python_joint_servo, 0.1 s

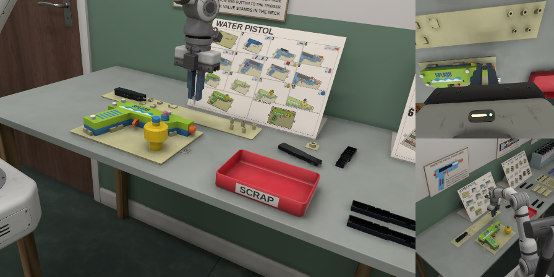R joints 19 27 95 0 58 -27, 575 -182 97, -1 0 -100, 13 -99 0, 12. Torso joints 384. Base. Camera -129 -692 397, 75 49 -44, 57 -82 8
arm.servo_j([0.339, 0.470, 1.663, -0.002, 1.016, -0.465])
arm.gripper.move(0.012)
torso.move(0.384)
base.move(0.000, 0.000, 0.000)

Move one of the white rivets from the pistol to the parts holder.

arm.servo_j([0.369, 0.589, 1.474, -0.004, 1.079, -0.494])
arm.gripper.move(0.000)
